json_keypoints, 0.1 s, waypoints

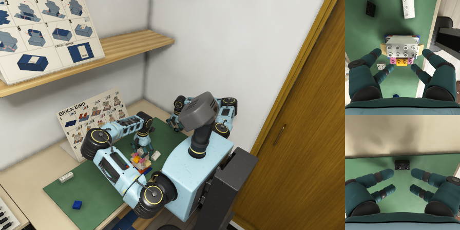R 427 -441 37, 0 0 -100, -100 2 0, 28, tips 19 -22 109, 19 22 109, -19 22 109, -19 -22 109. L 381 -61 128, 1 -2 -100, -100 -1 -1, 81, tips 18 47 131, 19 -50 131, -19 -27 130, -19 27 130. Base. Camera -180 582 1027, 43 -68 -59, -78 -61 14
{"right": {"points": [427.5, -441.2, 157.2, 450.9, -441.8, 37.2, 403.1, -440.6, 37.3], "thumb": [18.5, -22.0, 109.0], "index": [18.6, 22.0, 109.1], "middle": [-18.6, 21.9, 108.8], "ring": [-18.6, -22.0, 109.2]}, "left": {"points": [380.5, -58.5, 248.5, 330.7, -61.0, 128.1, 432.1, -60.1, 128.9], "thumb": [18.5, 47.2, 131.0], "index": [18.6, -50.4, 131.4], "middle": [-18.6, -26.7, 129.6], "ring": [-18.6, 26.7, 129.7]}, "base": [0.0, 0.0, 0.000]}

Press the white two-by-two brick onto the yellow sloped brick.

{"right": {"points": [427.1, -441.5, 157.1, 451.1, -441.7, 37.1, 403.0, -440.8, 37.1], "thumb": [18.5, -21.9, 109.0], "index": [18.6, 21.5, 108.9], "middle": [-18.6, 21.3, 108.1], "ring": [-18.6, -22.1, 109.3]}, "left": {"points": [386.0, -53.2, 267.0, 347.3, -54.3, 146.9, 425.0, -53.6, 147.0], "thumb": [18.5, 35.2, 131.0], "index": [18.6, -38.6, 131.3], "middle": [-18.6, -28.6, 131.4], "ring": [-18.6, 28.9, 131.5]}, "base": [0.0, 0.2, 0.001]}
